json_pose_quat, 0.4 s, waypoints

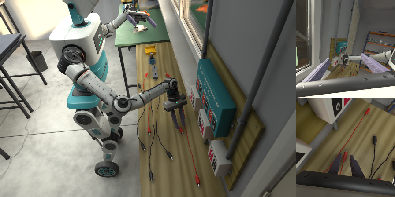R 569 -295 48, 18 -36 -91, -89 -46 0, 34. L 396 178 456, 38 -92 -7, -87 -39 32, 128. Base. Camera 450 -1022 948, -5 73 -68, 100 0 -7
{"right": {"position": [0.569, -0.295, 0.048], "rotation": [0.110, 0.834, -0.510, 0.177], "gripper": 0.034}, "left": {"position": [0.396, 0.178, 0.456], "rotation": [0.464, 0.666, -0.302, 0.500], "gripper": 0.128}, "base": [0.000, 0.000, 0.000]}

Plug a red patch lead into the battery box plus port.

{"right": {"position": [0.573, -0.298, 0.018]}, "left": {"position": [0.396, 0.178, 0.457]}}
